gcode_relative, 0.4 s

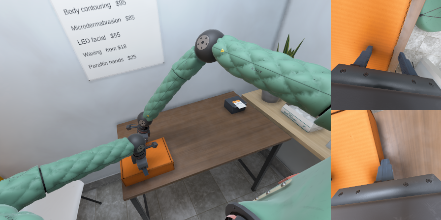R 772 244 74, 3 34 -94, 100 -9 0, 0. L 592 261 98, 2 0 -100, -100 9 -2, 68. Base. Camera 100 245 856, 74 -22 -64, -37 -92 -12

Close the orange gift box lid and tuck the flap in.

T2 G91 G1 X-0.1 Y1.1 Z-2.0 A0.3 B0.3 C0.1 S68.1
